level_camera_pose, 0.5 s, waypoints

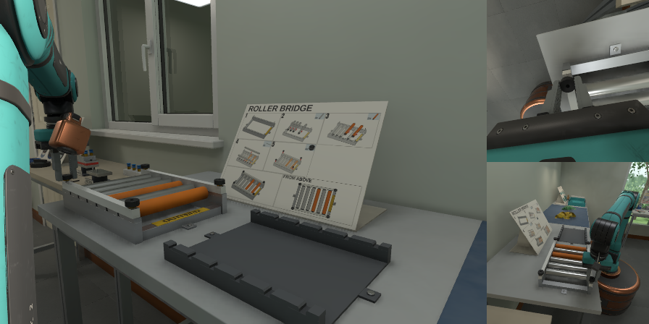R -461 164 801, 0 100 0, 65 0 76, 25. Camera 248, 0 16 99, 100 1 0
R385541450500600500565500576025

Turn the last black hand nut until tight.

R385541450500600500579500561000
